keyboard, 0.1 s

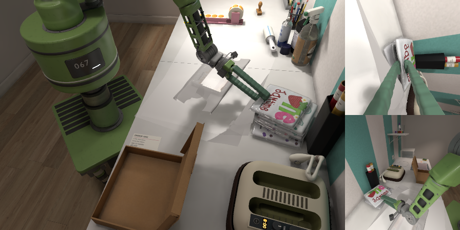R 322 823 798, 71 38 -59, 30 -92 -24, 12. Camera 886, -7 75 66, 100 9 0

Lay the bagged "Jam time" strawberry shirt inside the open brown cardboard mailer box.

> r4 w1 i1 j1 x6
